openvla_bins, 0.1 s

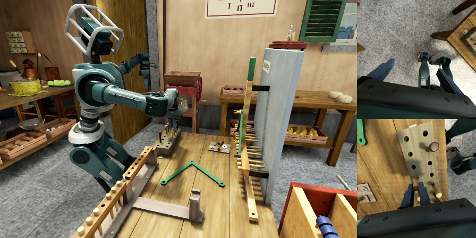R -35 55 1100, 1 93 37, -97 -9 24, 14. L -244 -249 1386, 0 93 37, 23 36 -91, 110. Base. Camera 571, -1 -93 -37

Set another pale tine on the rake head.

128 112 122 128 128 128 0 128 128 128 128 128 128 255 128 128 128
